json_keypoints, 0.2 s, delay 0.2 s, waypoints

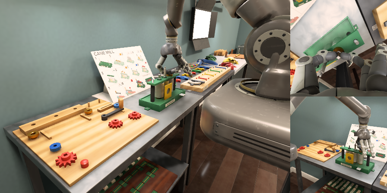R 546 -313 138, 0 0 -100, -58 -82 0, 8, tips 0 -18 152, 30 116 164, 0 14 154, -30 113 165. Base. Camera 26 496 384, 61 -70 -37, -75 -66 0
{"arm": {"points": [545.7, -312.8, 258.3, 554.1, -301.7, 138.3, 537.8, -324.8, 138.3], "thumb": [0.0, -17.5, 151.9], "index": [30.3, 116.1, 164.3], "middle": [0.0, 14.1, 154.2], "ring": [-30.3, 113.5, 165.0]}, "base": [0.0, 0.0, 0.000]}

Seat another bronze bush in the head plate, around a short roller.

{"arm": {"points": [545.4, -313.1, 292.7, 554.9, -299.7, 172.6, 535.3, -327.4, 172.7], "thumb": [0.0, -20.9, 153.5], "index": [30.3, 121.3, 160.1], "middle": [0.0, 17.5, 155.5], "ring": [-30.3, 117.5, 162.3]}, "base": [0.1, 0.0, 0.001]}
